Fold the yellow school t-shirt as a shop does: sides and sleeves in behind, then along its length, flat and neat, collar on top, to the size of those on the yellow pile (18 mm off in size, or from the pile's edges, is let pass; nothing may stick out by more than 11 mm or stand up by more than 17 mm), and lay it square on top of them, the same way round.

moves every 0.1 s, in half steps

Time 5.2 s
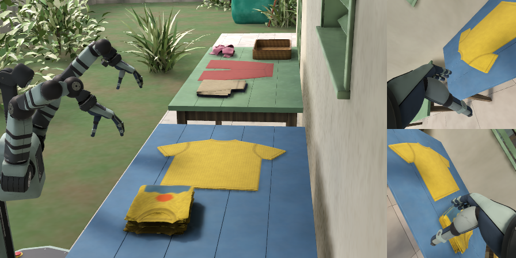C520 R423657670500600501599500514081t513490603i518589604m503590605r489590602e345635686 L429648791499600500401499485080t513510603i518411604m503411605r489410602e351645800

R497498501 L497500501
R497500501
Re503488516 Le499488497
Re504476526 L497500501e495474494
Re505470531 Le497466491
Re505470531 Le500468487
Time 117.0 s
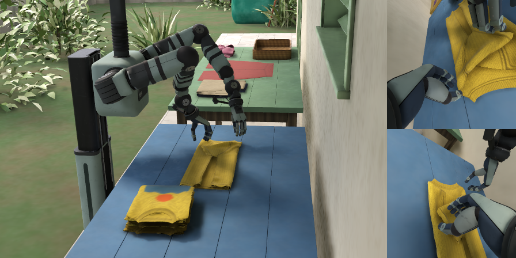C520 R503700763490599495590511542035t513515604i517564606m504563605r490563603e493601707 L543702780497600509474490596018t513476604i517446605m503445606r490445602e505600835

R499498504501496498500t500503500i500496500m500497500r500497500 L499498497500502500500t500504500i500496500m500497499r500496500
R500498508501490498500t500504500m500498500 L499498497500504500500t500505500i500495500m500495499r500495500
R501500511501486498500t501514497i500491498m500496499 L499498496498506499500
R502500513503482499500t500501500i500499500m500499500 L499500496496508499500
R501500517503478499500 L499500496496510499500
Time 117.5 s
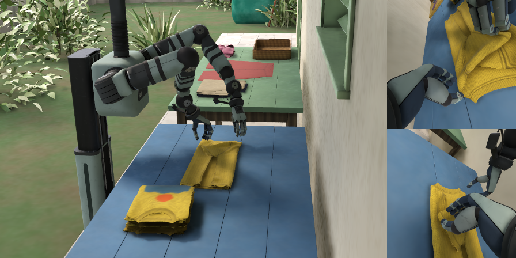C520 R504700765492600495586509551021t513524603i517557605m504559605r490560603e493602707 L544702779498600508478492597027t513481604i517441605m503440605r490440602e505601834

R500498519503476499500 L499498496496510499500i500499500
R500498519501474498500 L497498495496512499500
R502500521501472498500t500499500 L499500496494512498500
R503500524503470499500 L499500496494514498500
R503500524502468501500 L499500496494514500500
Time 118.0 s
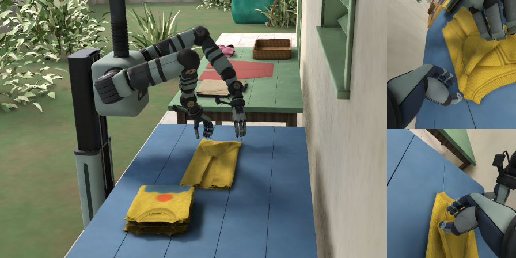C520 R505700772494600495569508572029t513519604i517560606m504560605r490560603e493603705 L544702778500600503490497599028t513481604i517440605m503440605r490440602e506603835

R502500521500468500500 L499500496494514500500
R502502521501468498500 L499500497494514500500
R502502521503468499500 L499500497494514498500
R502502521503468499500e505518497 L499500497494514498500
R502502520503468499500 L497502497494512500500
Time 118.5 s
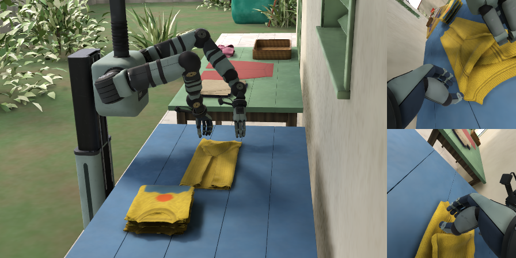C520 R506701778497600494545507589029t513519604i517560606m504560605r490560603e494606705 L545703778500600497503503600028t513481604i517440605m503440605r490440602e507605834

R500502519500470500500 L498502499494512500500
R499506516500472500500 L498504499496512501500
R500508515500476500500 L498504499496510501500
R501512511500478500500 L496510499496510501500
R499516510501480498500 L499512497496508501500
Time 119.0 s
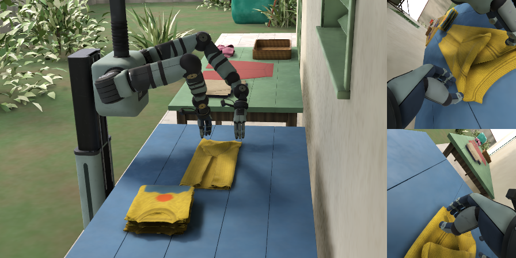C520 R507704782498600493523507597029t513519604i517560606m504560605r490560603e495608707 L544705778499600493512507599028t513481604i517440605m503440605r490440602e508609834

R500516508501484498500 L499512497498506499500
R498512506502488501500 L498510499498506499500
R497506501
R498502499500498500500
hold
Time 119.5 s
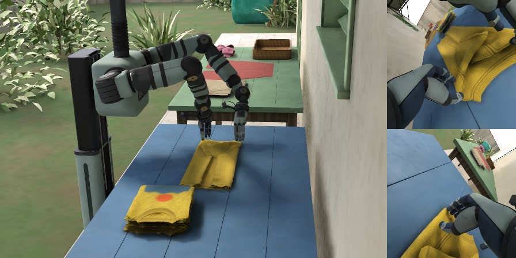C520 R507706783499600493515507599029t513519604i517560606m504560605r490560603e495611709 L545707778499600491516509598028t513481604i517440605m503440605r490440602e509611834

hold
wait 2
R498500499 L497502497
R498504499 L497504497
R498508499 L496508499
R497510497 L496508499
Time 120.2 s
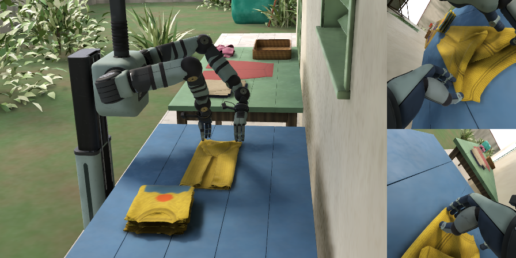C520 R507707783499600493516507599029t513519604i517560606m504560605r490560603e495612710 L544708777499600491516509598028t513481604i517440605m503440605r490440602e509612833

R497512497 L494510498
R498512499 L495512496
R498512499 L495512496
R499510497 L496510499
R499508497 L496508499
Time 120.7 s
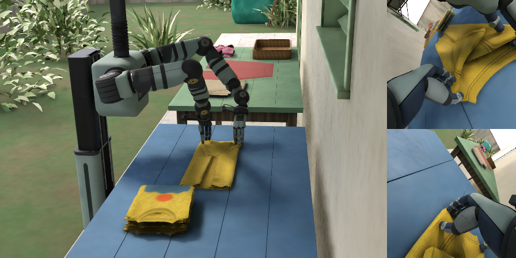C520 R507710783499600493516507599029t513519604i517560606m504560605r490560603e496614710 L544711777499600491515509598028t513481604i517440605m503440605r490440602e510614833

R499508497 L496506499
hold
hold
R498504493t500501500i500499500m500498500r500497500 L497502497t500499500i500501500m500501500r500502500
R497504491t500504500i500496500m500495500r500494500 L498502493t500495500i500504500m500504500r500505500
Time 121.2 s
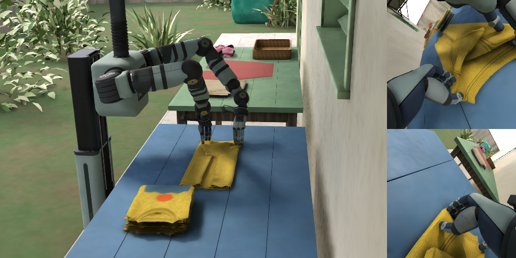C520 R507711783499600494516506599027t513519604i517558605m504559605r490559603e496614710 L543712777499600491516509598028t512481604i517441605m503441605r490441602e510615832

R497504489m500495500 L496502492r500505500
R497502489t500504500i500496500m500495500r500494500 L496502492i500504500m500504500r500505500
R497500491t500503500i500496500m500495500r500494500 L496502492t500496500i500504500m500504500r500506500
R496500492t500503500i500496500m500495500r500494500 L496502492t500496500i500504500m500504500
R496500492t500503500i500496500m500495500r500494500 L495502494i500504500m500504500r500506500
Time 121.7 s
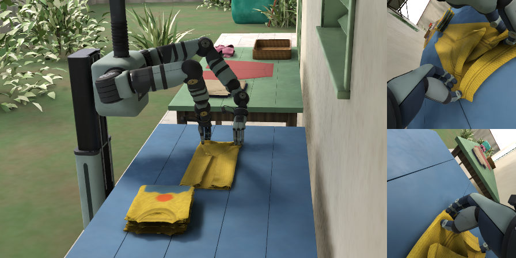C520 R507711782499600493516507599015t513524604i517552605m504552606r490550603e496614709 L543712775499600491516509598016t512475604i517447605m503447605r490449602e510615831

R497500491t500504500i500496500m500494500r500494499 L495502494t500496500i500504500m500504500r500506500
Ri500496500m500494500r500494499 L496502492t501496500i500504500m500504500r500506500
R498500493t500504500i500495500m500494499r500494500 Lt501495500i500505500m500504500r500506500
Rt500504500i500495500m500494499r500495500 Lt500495500i500505500m500504500r500506500
Rt500505500i500494500m500494500r500495500 Lt500494500i500505500m500504500r500506500
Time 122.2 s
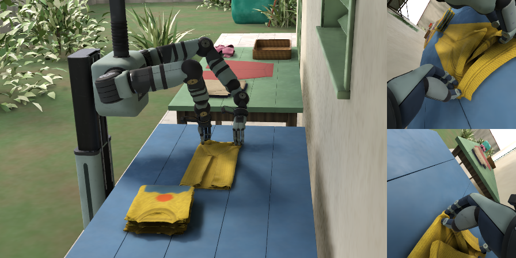C520 R507711780499600493516507599006t513527605i517547606m504544605r490541602e496614708 L543712774499600491516509598008t512472605i517451606m503451605r489458603e510615831

Rt500506500i500494500m500495500r500496500 Lt500494500i500506500m501505500
Rt500506500i500493499m500494500 Lt500493499i500507499m501505500r500503499
Rt500507499i500493498 Lt501492499i500508498m500506500
Rt500505499i500497499m500498499 Lt501496499i500509498m500506500
Rt501518494i499490496m501494496 Lt501494499i500504499m500502499
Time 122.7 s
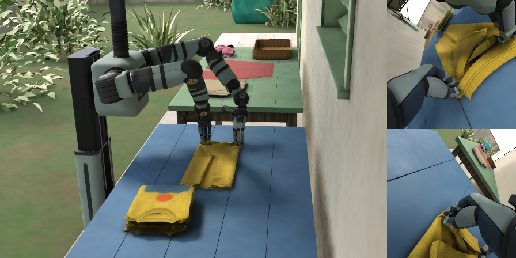C520 R507711780499600493516507599001t513528606i518543606m503541607r490538602e496614708 L543712774499600491516509598002t512471606i518456606m503455607r489462602e510615831

Rt503529487i498484493m501491494 Lt502481494i499510497m501506497
Rt504536481i497479490m501488493 Lt503469487i498516493m501509495
R498502499 Lt505462480i497520490m501512494
hold
Rm501488493
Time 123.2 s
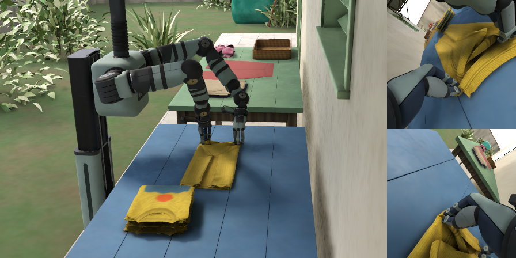C520 R507711780499600493516507599000t513530605i518541605m504541606r490538602e496614708 L543712774499600491516509598000t513468605i518457606m506457606r489462602e510615831

Rt504535481
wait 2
R497492495503500499500t504536481 L495496496
R497484491504500499500 L494486492502500501500
R496474486506500500500i497481490 L495476488504500499500
R495468482507500498500e498490466 L495466484504500499500
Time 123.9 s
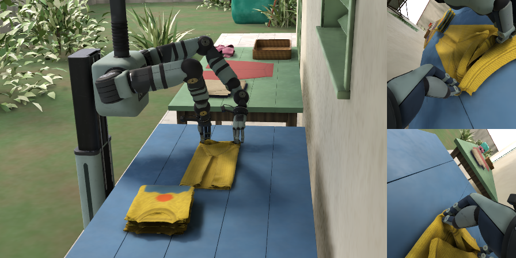C520 R507708779499600495516505599000t513531605i518541605m503540606r490538602e496612705 L543709773499600492516508598000t513468605i519457606m507457606r489462602e510612830

R495464477507500498500 L493462481506500500500
R493462475509500499500 L493460477506500500500
R493460470509500499500i497480489 L494458473507500498500
R493456468509500499500 L493456468507500498500
R492454464509500499500 L492452464507500498500e495472484
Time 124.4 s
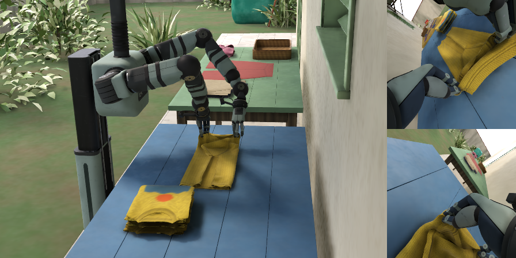C520 R506698772501600503516497599000t513531605i518542605m503540606r490538602e493606693 L542699767500600498516502599000t513468605i519457606m507457606r489462602e509603827

R490452459511500499500 L490450459506500500500e494470479
R488452457511500499500 L488450457506500500500e494470473
R491452455511500499500 L489452455507500498500
R490454453511500499500 L490452453509500499500
R490454451511500499500 L488454452509500499500
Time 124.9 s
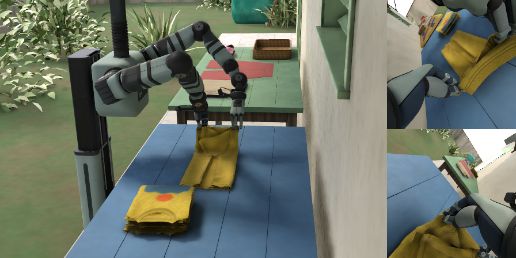C520 R504686761502599513516487598000t513532605i518542605m503540606r490538602e486599676 L540686756501600505516495599000t513468605i519457606m507457606r489462602e506594820

R490456451511500497500 L488456450509500499500
R490458451511500497500 L490458451507500498500
R488460450511500499500 L490458451507500498500
R490462453511500499500 L490462453509500499500
R489466455511500499500 L487466454509500499500
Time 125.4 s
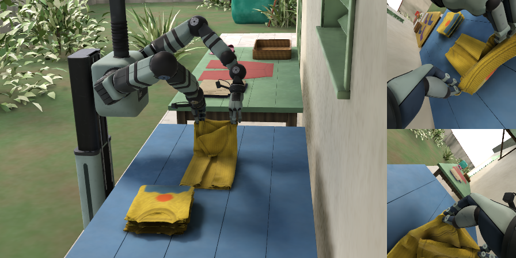C520 R501675749504597523516477596000t513532605i518542606m503540606r490538602e474596659 L538676743502599512516488598000t513468605i519457606m507457606r489462602e504587809

R489470455509498499500 L488468457507500498500
R490472457509498499500 L490470459506500500500
R491474462509500499500 L491472462504498499500
R492478466507500498500e459514462 L492478466504500499500
R493482470507500498500 L493482470504500499500
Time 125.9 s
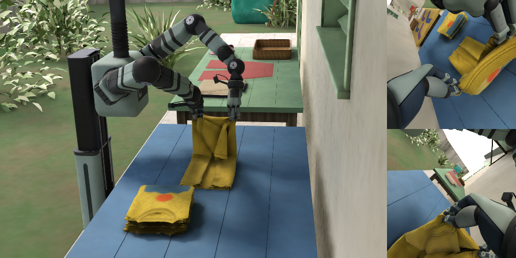C520 R499668738505595531515469594000t513532605i518542606m503540606r490538602e461598647 L536668733503598518515482597000t513468605i519457606m507457606r489462602e501584799

R493486477 L493484477504500499500
R495488482504500499500 L493488481
R497492491 L497492491503500499500
hold
hold
